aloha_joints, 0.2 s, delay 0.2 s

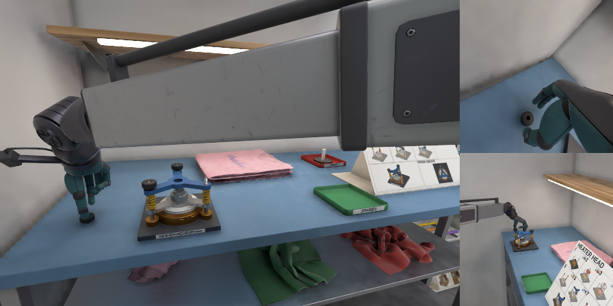R joints -56 81 263 -28 -54 50, 560 659 39, 0 0 -100, 96 29 0, 48, tips 14 16 122, 23 79 123, 7 79 123, -8 31 78, -18 32 70. Torso joints 715. Base. Camera 72 425 291, 95 -18 -26, -18 -98 2
[-0.980, 1.417, 0.263, -0.484, -0.948, 0.875, 0.52, 0.014, 0.016, 0.122, 0.023, 0.079, 0.123, 0.007, 0.079, 0.123, -0.008, 0.031, 0.078, -0.018, 0.032, 0.070, 0.715, 0.000, 0.000, 0.000]

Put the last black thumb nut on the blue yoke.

[-0.981, 1.402, 0.266, -0.491, -0.935, 0.886, 0.40, 0.015, 0.021, 0.122, 0.023, 0.074, 0.123, 0.007, 0.072, 0.123, -0.008, 0.031, 0.078, -0.018, 0.032, 0.071, 0.715, 0.000, 0.000, 0.000]
